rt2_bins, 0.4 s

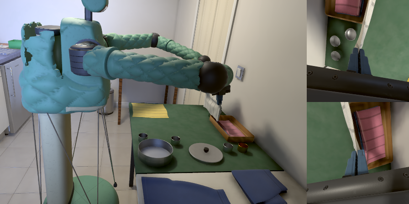R 845 -56 191, 23 14 -96, 97 0 23, 2. L 847 163 190, 22 -14 -96, -97 0 -22, 2. Base. Camera 226 -1238 646, 16 92 -36, 99 -14 9

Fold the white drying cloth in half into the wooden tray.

0 161 86 130 128 110 128 255 160 86 130 128 109 128 255 128 128 128
